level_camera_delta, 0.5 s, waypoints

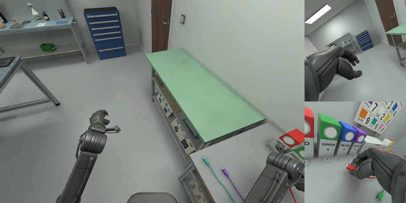R 585 586 94, 29 95 15, 85 -18 -50, 7, tips 12 30 104, 20 50 104, 4 50 105, -8 36 47, -18 35 43. L -231 497 335, 2 86 52, 47 45 -76, 21, tips 12 -22 104, 20 -56 105, 5 -57 105, -8 -34 55, -18 -33 50. Base. Head 0 48. Camera 1513, 0 74 67, 100 0 0

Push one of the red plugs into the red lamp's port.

R491505593511569513493t503523490i498489496m500490495r500499500l500500500 L500500500t500500500i499499500m500499500r500500500l500500500 B500500500
